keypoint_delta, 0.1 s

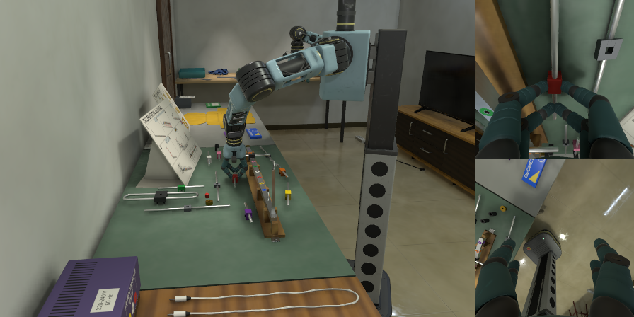R 280 268 1921, 0 100 0, 79 0 61, 112, tips 19 -66 131, 19 66 131, -19 66 131, -19 -66 131. L -18 547 1412, 0 97 24, -100 0 1, 14, tips 19 15 130, 19 -15 131, -19 -6 127, -19 6 127. Base. Camera 579, 0 33 94, 100 1 0

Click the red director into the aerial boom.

R500500500i500500500m500500500r500500500 L501484499515500500488500499t500485494i500524489m500513493r500487493
